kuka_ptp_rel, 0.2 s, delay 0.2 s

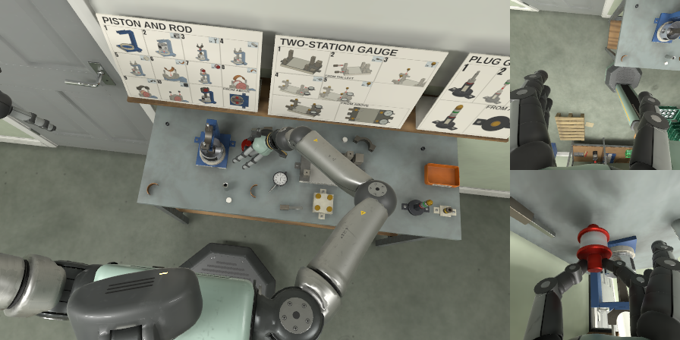R joints 76 37 -104 85 -35 8 -28, 601 -73 93, 16 56 -81, -96 27 0, 15, tips 0 -18 144, 23 84 142, 0 15 145, -23 83 143. L joints -6 141 8 99 -77 49 -159, 438 471 509, 0 0 -100, 0 -100 0, 126, tips 0 76 145, 23 -74 147, 0 -74 147, -23 -74 147. Torso joints 850. Base. Camera 165 -145 1307, 27 3 -96, 12 -99 0

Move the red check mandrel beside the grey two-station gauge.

R: PTP_REL {A1 0.49, A2 0.63, A3 0.26, A4 0.91, A5 -0.55, A6 -0.04, A7 0.30}
R: GRIP(0.2)
R: SET_thumb({thumb_x 0.0, thumb_y 1.0, thumb_z -1.0})
R: SET_middle({middle_x 0.0, middle_y -1.0, middle_z -2.0})
R: SET_ring({ring_x 0.0, ring_y -2.6, ring_z 1.0})
L: PTP_REL {A1 -0.09, A2 0.02, A3 0.01, A4 -0.08, A5 0.03, A6 0.01, A7 -0.02}
